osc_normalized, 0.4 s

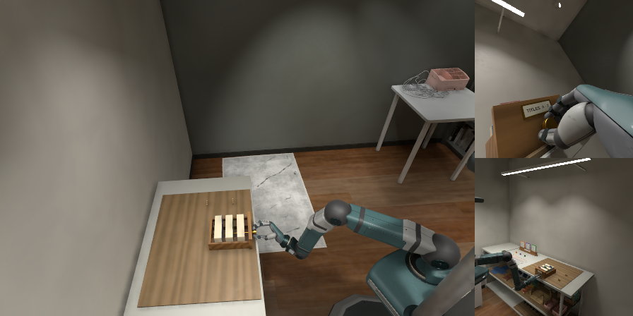R 530 474 31, 28 96 -2, 79 -22 57, 17, tips 18 29 125, 24 61 125, 7 61 125. Base. Camera -155 779 1129, 72 -25 -64, -37 -93 -5

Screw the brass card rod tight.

[0.000, 0.000, 0.000, 0.000, 0.000, 0.000, 0.86, -0.016, -0.108, 0.028, -0.013, 0.067, 0.024, -0.027, 0.035, 0.024, 0.000, 0.000, 0.000]
